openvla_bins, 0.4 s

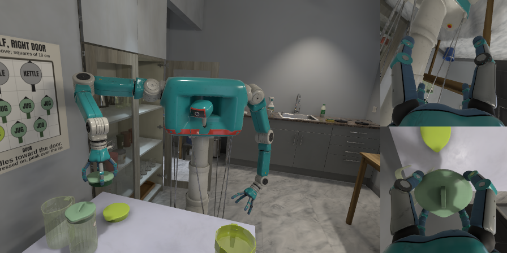R -372 206 862, -5 97 24, 48 23 -85, 96, tips 0 -55 125, 54 0 124, 0 54 124, -54 0 124. L 324 504 1325, -68 72 -15, 72 69 7, 126, tips 0 73 123, 73 0 123, 0 -73 123, -73 0 123. Base. Camera 1476, 4 -97 -24

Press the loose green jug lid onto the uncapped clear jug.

57 127 105 128 128 128 163 128 128 128 128 127 128 128 128 128 128 127 128 128 128 128 128 128 128 255 128 128 128 128 128 128 128 128 128 128 128 128 128 128 128
